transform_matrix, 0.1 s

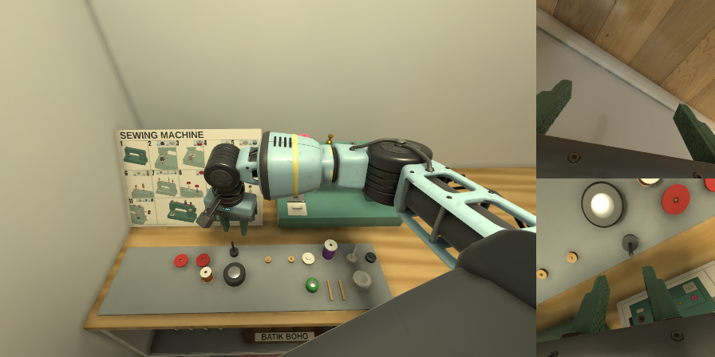R 510 -85 886, 0 0 -100, 59 80 0, 37. L 45 355 372, 3 12 -99, -100 1 -3, 110. Base. Head -22 43. Camera 151 -31 1391, 68 -27 -68, -38 -93 0
right matrix: -0.805 0.593 -0.002 0.510 0.593 0.805 -0.004 -0.085 -0.001 -0.004 -1.000 0.886; gripper: 0.037
left matrix: -0.004 -1.000 0.028 0.045 -0.993 0.007 0.116 0.355 -0.116 -0.027 -0.993 0.372; gripper: 0.110
base: 0.000 0.000 0.000
head: -0.385 0.751

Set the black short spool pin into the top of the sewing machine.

right matrix: -0.816 0.578 0.002 0.505 0.578 0.816 -0.002 -0.074 -0.003 -0.001 -1.000 0.875
left matrix: -0.004 -1.000 0.029 0.046 -0.993 0.007 0.116 0.355 -0.116 -0.028 -0.993 0.372
